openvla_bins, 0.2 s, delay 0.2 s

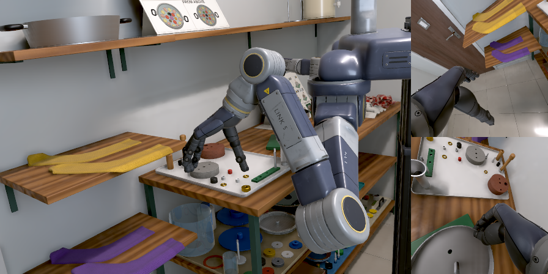R 312 -103 1762, 43 88 21, -87 46 -15, 0, tips 14 40 124, 20 52 126, 4 51 125, -12 46 121, -28 49 109. L 27 61 821, 10 96 27, 93 1 -37, 96, tips 15 12 123, 21 -106 124, 4 -106 125, -13 -107 122, -28 -104 102. Base. Camera 567, -9 -96 -27

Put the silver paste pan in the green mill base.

128 132 129 128 128 128 0 128 128 128 128 128 128 128 128 128 128 128 128 128 128 128 128 128 128 128 128 128 255 128 128 128 128 128 128 128 128 128 128 128 128 128 128 128 128 128 128
